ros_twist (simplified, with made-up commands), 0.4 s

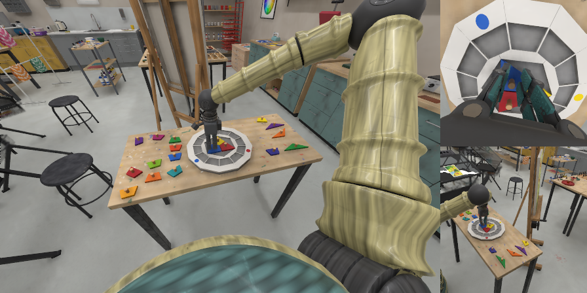R 653 -187 855, -1 -1 -100, 96 -28 0, 24. Base. Head -21 43. Camera 128 -30 1349, 68 -26 -68, -36 -93 0

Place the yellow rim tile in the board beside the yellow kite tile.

twist: {linear: {x: 0.022, y: -0.054, z: 0.061}, angular: {x: 0.00, y: 0.00, z: 0.07}}
gripper: {position: 0.034}
cmd_vel: {linear: {x: 0.000, y: 0.000}, angular: {z: 0.000}}
head: {pan: 0.00, tilt: 0.00}
